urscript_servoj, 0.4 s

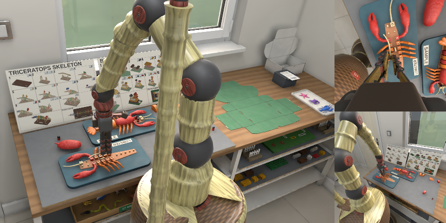R joints -5 3 41 110 -2 27 -56, 446 34 110, 0 -2 -100, 89 -45 0, 12. Torso joints 212. Base. Camera -407 604 1000, 56 -61 -56, -69 -72 9
servoj([-0.0902, 0.0448, 0.7089, 1.9260, -0.0344, 0.4630, -0.9820])
rq_move(231)
set_torso([0.212])
set_base([0.000, 0.000, 0.0000])

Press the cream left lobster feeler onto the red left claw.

servoj([-0.2519, 0.1348, 0.6774, 1.8105, 0.0099, 0.5140, -1.0586])
rq_move(255)
set_base([0.000, 0.000, 0.0001])
